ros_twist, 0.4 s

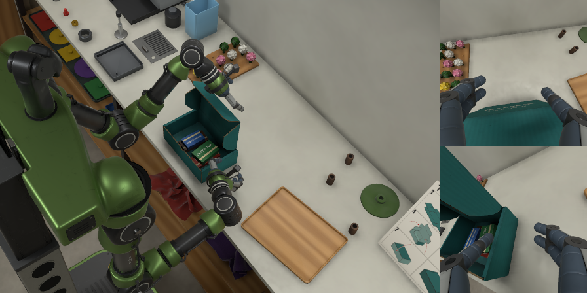R 545 -61 93, 68 45 -58, 24 -88 -41, 67, tips 0 -42 145, 12 42 146, -12 42 147. L 667 84 255, 57 -6 -82, -22 -97 -8, 92, tips 0 55 145, 12 -54 147, -12 -54 146. Base. Camera -167 -820 1679, 38 44 -81, 80 -60 5

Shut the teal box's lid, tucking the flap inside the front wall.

right_twist: {linear: {x: 0.014, y: 0.015, z: -0.018}, angular: {x: 0.00, y: 0.00, z: 0.00}}
right_gripper: {position: 0.067}
right_thumb: {thumb_x: 0.000, thumb_y: 0.000, thumb_z: 0.000}
right_index: {index_x: 0.000, index_y: 0.000, index_z: 0.000}
right_middle: {middle_x: 0.000, middle_y: 0.000, middle_z: 0.000}
left_twist: {linear: {x: -0.004, y: 0.002, z: -0.040}, angular: {x: 0.00, y: 0.00, z: 0.00}}
left_gripper: {position: 0.092}
left_thumb: {thumb_x: 0.000, thumb_y: 0.000, thumb_z: 0.000}
left_index: {index_x: 0.000, index_y: 0.000, index_z: 0.000}
left_middle: {middle_x: 0.000, middle_y: 0.000, middle_z: 0.000}
cmd_vel: {linear: {x: 0.000, y: 0.000}, angular: {z: 0.000}}
